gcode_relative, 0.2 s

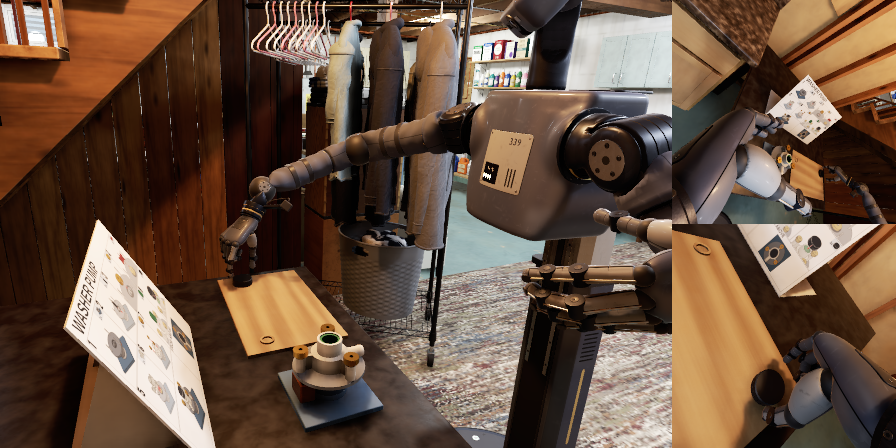R 605 -376 824, 0 0 -100, 77 64 0, 44, tips 15 6 124, 15 87 126, 6 43 74, -10 40 66, -22 39 59. L 353 407 1144, 22 -97 -11, -88 -25 41, 96, tips 15 12 123, 21 -106 124, 4 -106 125, -13 -107 122, -28 -104 102. Base. Camera 696 717 1281, -29 -91 -29, -95 30 3

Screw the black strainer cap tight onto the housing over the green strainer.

T1 G91 G1 X-0.5 Y-0.4 Z-12.6 A0.0 B0.0 C0.0 S44.3
